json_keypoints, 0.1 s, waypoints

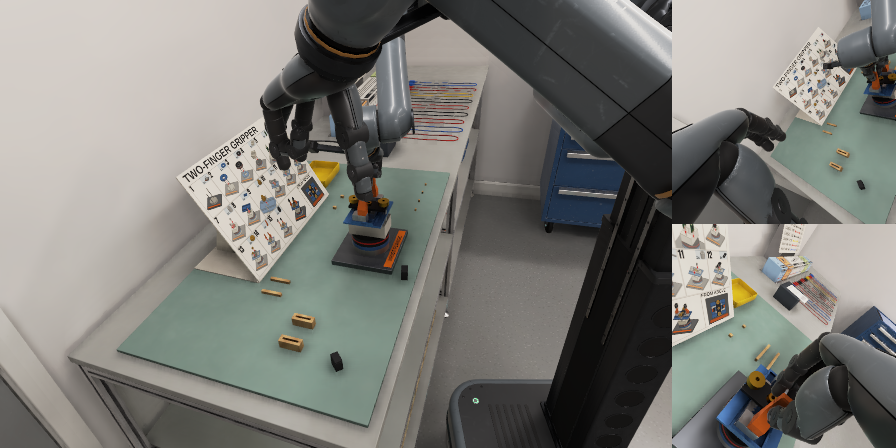R 465 -107 200, 3 -6 -100, -17 -98 5, 10, tips 17 32 123, 25 60 125, 6 58 124, -14 42 56. L 483 317 463, 0 -1 -100, -70 71 0, 96, tips 17 13 122, 29 -106 123, 6 -107 125, -13 -40 67. Base. Camera 425 713 660, 11 -83 -55, -99 -7 -9
{"right": {"points": [461.8, -99.7, 320.0, 467.7, -92.0, 199.5, 462.7, -121.6, 201.1], "thumb": [17.0, 32.3, 123.4], "index": [24.6, 59.6, 125.1], "middle": [5.6, 58.1, 124.2], "ring": [-13.5, 42.4, 56.2]}, "left": {"points": [482.9, 317.3, 582.8, 442.1, 358.1, 462.7, 523.3, 275.2, 463.0], "thumb": [16.8, 12.6, 121.6], "index": [29.1, -106.4, 123.0], "middle": [5.6, -106.9, 124.6], "ring": [-13.1, -40.2, 66.6]}, "base": [0.0, 0.0, 0.000]}

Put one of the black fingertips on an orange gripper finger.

{"right": {"points": [462.6, -99.2, 320.2, 468.2, -89.6, 199.4, 462.1, -124.0, 201.5], "thumb": [17.0, 31.3, 123.4], "index": [24.6, 62.6, 124.1], "middle": [5.6, 61.8, 124.3], "ring": [-13.6, 41.7, 60.7]}, "left": {"points": [482.1, 317.2, 583.6, 441.8, 358.2, 463.3, 522.5, 274.8, 463.9], "thumb": [16.9, 12.7, 121.6], "index": [28.9, -106.6, 123.0], "middle": [5.6, -106.9, 125.1], "ring": [-13.3, -40.2, 66.7]}, "base": [0.0, 0.0, -0.001]}
